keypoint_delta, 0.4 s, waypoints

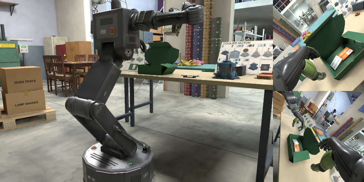R 289 -137 1602, -6 94 34, -17 -35 92, 68, tips 15 5 124, 21 88 125, 4 88 125, -13 89 122, -27 91 109. L 41 -5 1870, 12 99 6, -81 14 -58, 65, tips 15 -7 124, 21 -87 125, 4 -87 125, -12 -87 121, -28 -89 109. Base. Camera 968, 0 18 98, 100 1 0

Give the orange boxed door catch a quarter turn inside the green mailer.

R501499499499499506501502497t500501500i500500500m500500500r500500500l500500500 L577578489487494474455509520t501501500i500501500m500501500r500500500l500500500 B500500500
